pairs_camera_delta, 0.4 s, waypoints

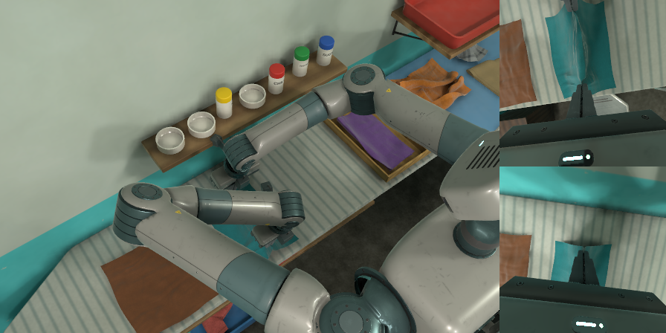R -58 72 1459, -14 41 90, 82 -46 34, 2. L 50 204 1368, -14 42 90, 82 -46 34, 2. Base. Camera 1312, 2 -57 -82

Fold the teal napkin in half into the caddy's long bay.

R: position x=+11 y=-32 z=-47 rotation rx=+0.4 ry=-0.1 rz=-1.0 grip=-1 | L: position x=+14 y=-34 z=-46 rotation rx=+0.1 ry=-0.3 rz=-0.8 grip=-1 | base forward=+0 left=+0 turn_left=+0.0
